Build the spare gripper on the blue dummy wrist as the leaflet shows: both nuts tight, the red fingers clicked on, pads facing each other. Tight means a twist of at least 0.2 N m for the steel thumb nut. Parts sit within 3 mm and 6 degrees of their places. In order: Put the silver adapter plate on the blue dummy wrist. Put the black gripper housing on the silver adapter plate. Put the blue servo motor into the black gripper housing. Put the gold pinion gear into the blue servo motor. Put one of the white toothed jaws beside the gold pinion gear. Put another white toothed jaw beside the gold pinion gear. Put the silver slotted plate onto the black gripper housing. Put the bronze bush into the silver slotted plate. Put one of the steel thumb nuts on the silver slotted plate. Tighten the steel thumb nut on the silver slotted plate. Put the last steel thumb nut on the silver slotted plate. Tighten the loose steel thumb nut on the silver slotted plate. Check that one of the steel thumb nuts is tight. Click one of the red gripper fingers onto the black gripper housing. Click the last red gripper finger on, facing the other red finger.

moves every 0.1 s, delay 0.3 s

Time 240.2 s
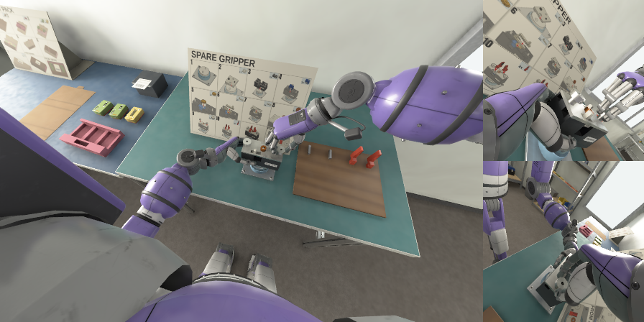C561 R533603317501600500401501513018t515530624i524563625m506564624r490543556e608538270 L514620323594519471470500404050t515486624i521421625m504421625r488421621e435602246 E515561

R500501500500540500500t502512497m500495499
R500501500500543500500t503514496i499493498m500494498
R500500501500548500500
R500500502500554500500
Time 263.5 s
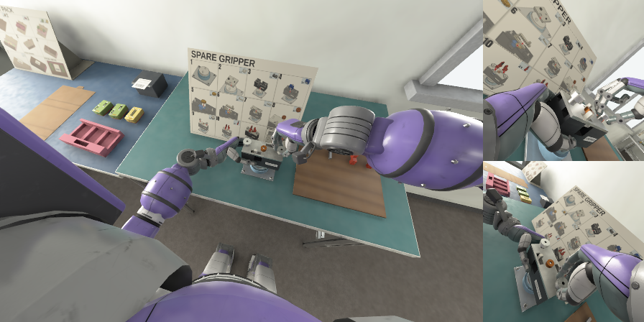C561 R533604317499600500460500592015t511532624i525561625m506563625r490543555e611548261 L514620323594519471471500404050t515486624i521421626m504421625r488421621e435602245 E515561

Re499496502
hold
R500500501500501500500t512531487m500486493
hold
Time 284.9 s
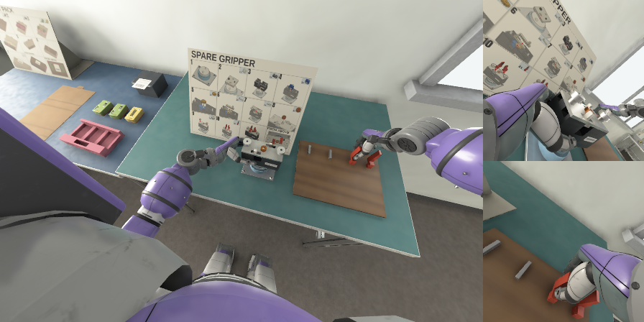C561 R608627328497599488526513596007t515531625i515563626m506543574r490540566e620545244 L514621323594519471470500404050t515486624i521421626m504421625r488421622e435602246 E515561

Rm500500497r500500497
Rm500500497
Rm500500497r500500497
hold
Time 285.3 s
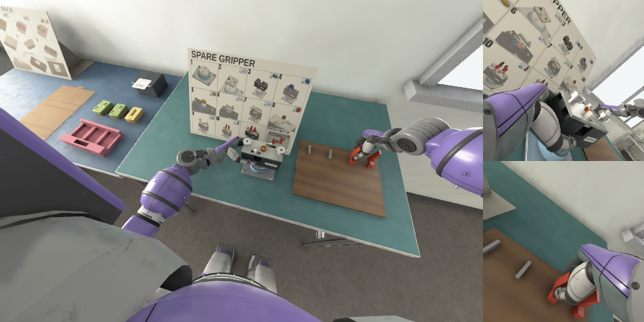C561 R608628328497599488526513596006t515532624i516562625m506543571r490540563e620545244 L514620323594519471470500404050t515486624i521421626m504421625r488421622e435602245 E515561

Rm500500497r500501497
hold
Ri501490498m500500497r500501498
hold
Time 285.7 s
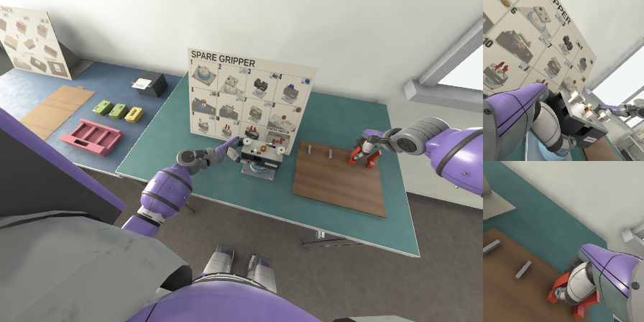C561 R608628328497599488526513596006t515532624i516562625m507544568r490540560e620545244 L514620323594519471470500404050t515486624i521421626m504421625r488421622e435602245 E515561

Rm500501498r500501499
hold
hold
hold
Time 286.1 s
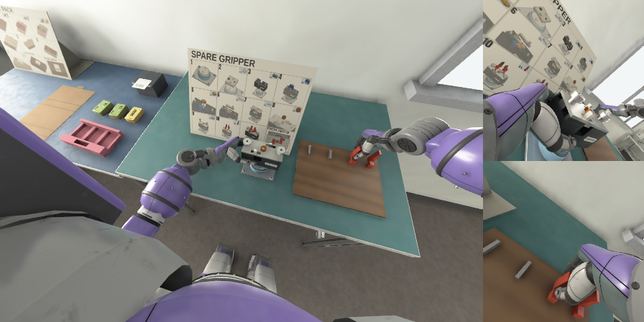C561 R608627328497599488526513596006t515532624i515562625m507544564r490542557e620545244 L514620323594519471470500404050t515486624i521421626m504421625r488421622e435602245 E515561

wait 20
Rt500510497i502489496r500501499
hold
hold
hold
hold
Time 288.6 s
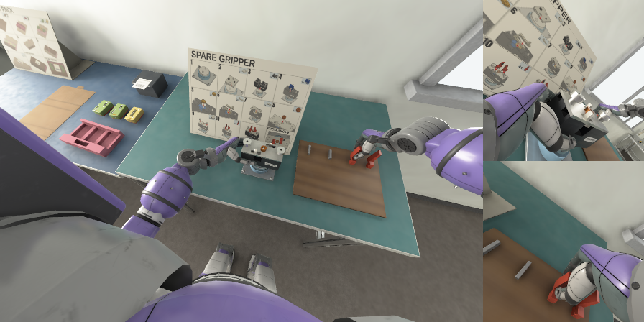C561 R608627328497599488526513596006t515532624i515562625m507545563r490543556e620545244 L514620323594519471470500404050t515486624i521421626m504421625r488421622e435602245 E515561

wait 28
R500498500
R500495500
R500491501
R498487500
R491483500
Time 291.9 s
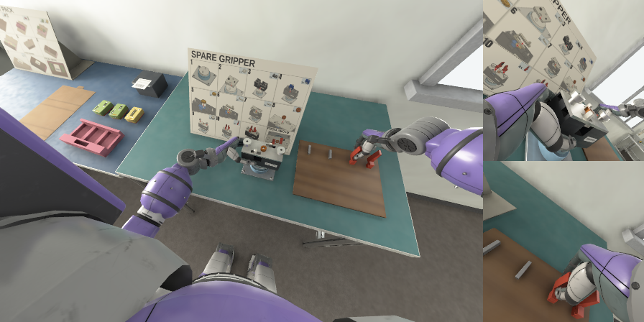C561 R608627328497599488526513596006t515532624i516562625m507545563r490543556e620545244 L514621323594519471470500404050t515486624i521421626m504421625r488421622e435602245 E515561

R482480499
R469477498501501500500
R459475497502501500500e501492503
R450473496502501500500
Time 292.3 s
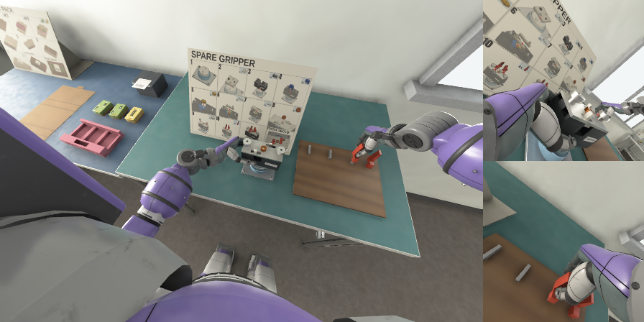C561 R607622328497599488526513596006t515532624i516562625m507545563r490543556e621543243 L514620323594519471470500404050t515486624i521421626m504421625r488421622e435602245 E515561

R446473496502501501500
R444474496502501501500t502511497
R443474496502501500500
R443475496502501500500e487499529
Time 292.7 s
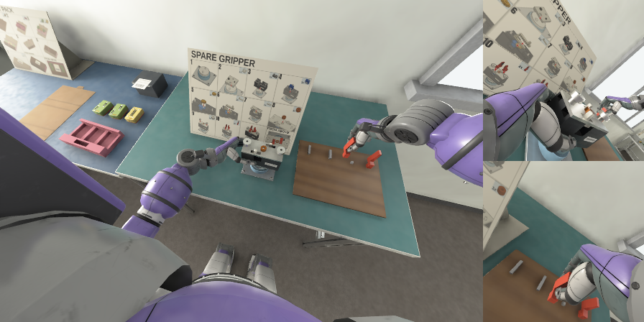C561 R591612327497599490528510596006t515532624i516562625m507545563r490543556e621540244 L514620323594519471470500404050t515486624i521421626m504421625r488421622e435602245 E515561

R442474496503501501500e483498534
R443477496502502501500e479499537
R442478496502502500500e473501541
R441479496502501500500e467501542
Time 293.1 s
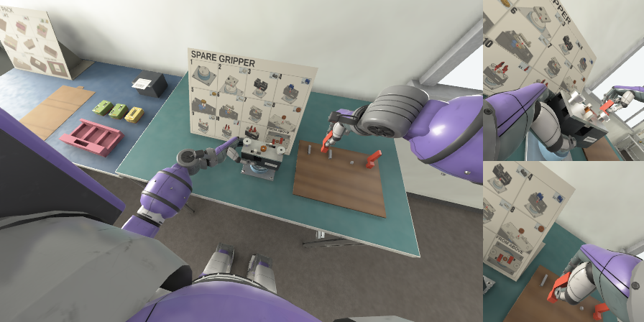C561 R567601325496600494529507595006t515532624i516562625m507545563r490543556e617540253 L514620323594519471470500404050t515486624i521421626m504421625r488421622e435602245 E515561

R441482496502501500500e462501542 Li500521496r499506498
R443487496502501500500e458503540
R446494496502501500500e457505535
R455503496502501500500e461508527
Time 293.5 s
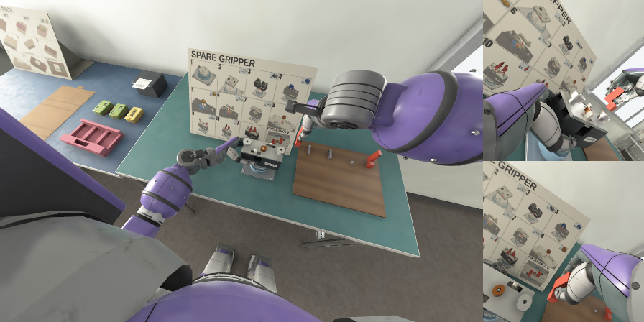C561 R543591324496600498532503595006t515532624i516562625m507545563r490543556e607540270 L514621323594519471470500404050t515486624i521421626m504421625r488421622e435602246 E515561

R466511497e469510517
R479517498e480512509
R489517499501500501500e490510503
R496512500
